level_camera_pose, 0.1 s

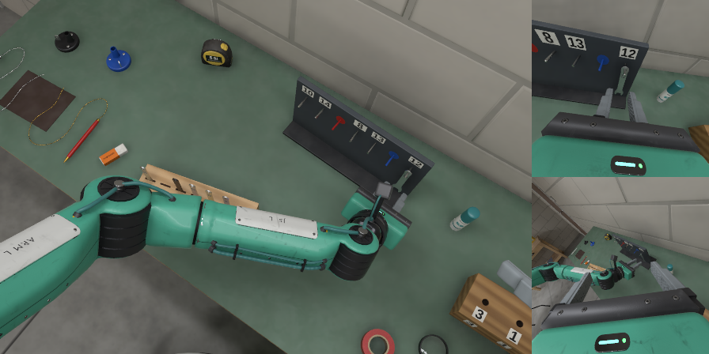R 330 548 104, -39 51 77, 91 34 24, 110. L 247 855 300, 52 54 67, 79 0 -61, 29. Camera 971, 0 93 37, 100 0 0
R582637276461551577591534524110 L562714325552554567579500439029

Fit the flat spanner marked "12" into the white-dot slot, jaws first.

R583637276461551577591533524110 L564716328552555566578500438026
